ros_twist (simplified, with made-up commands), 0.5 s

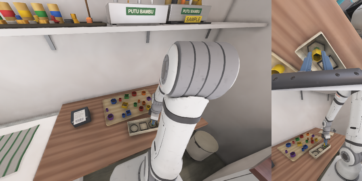R 321 -134 54, 0 0 -100, -79 61 0, 25. Base. Camera 4 121 645, 74 -27 -62, -34 -94 0

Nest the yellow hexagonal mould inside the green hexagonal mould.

twist: {linear: {x: 0.000, y: 0.002, z: -0.040}, angular: {x: 0.00, y: 0.00, z: 0.00}}
gripper: {position: 0.040}
cmd_vel: {linear: {x: 0.000, y: 0.000}, angular: {z: 0.000}}
